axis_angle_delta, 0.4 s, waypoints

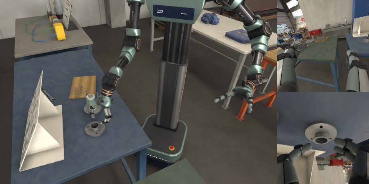R 620 -249 55, 55 -15 -82, 26 97 0, 54, tips 0 -36 134, 12 35 135, -12 35 135. L 468 382 247, 91 -40 -7, -41 -87 -28, 126, tips 0 75 145, 12 -74 147, -12 -74 147. Base. Camera 1235 228 808, -75 -29 -60, -36 93 0

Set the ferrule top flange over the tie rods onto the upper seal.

right position: 0.4 -0.2 -0.6; rotation: -0.56 -0.68 0.47 0.4; gripper: 5.4; thumb: 0.0 0.0 0.0; index: 0.0 0.0 0.0; middle: 0.0 0.0 0.0
left position: 0.0 -0.1 0.0; rotation: 0.61 -0.75 -0.26 0.1
base: 0.0 0.0 0.0
